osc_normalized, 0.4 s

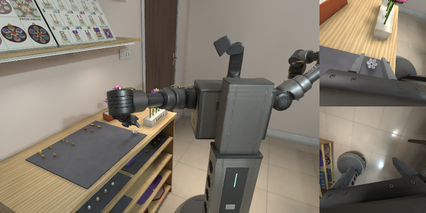R 360 -520 184, 0 0 -100, 0 -100 0, 110. L 184 513 68, 63 -30 -72, -43 -90 0, 46. Base. Camera -932 370 654, 92 -1 -38, -1 -100 1

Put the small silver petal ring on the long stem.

[0.000, 0.000, 0.000, 0.000, 0.000, 0.000, -1.00, -0.018, -0.013, -0.046, 0.000, -0.011, -0.021, 0.16, 0.000, 0.000, 0.000]
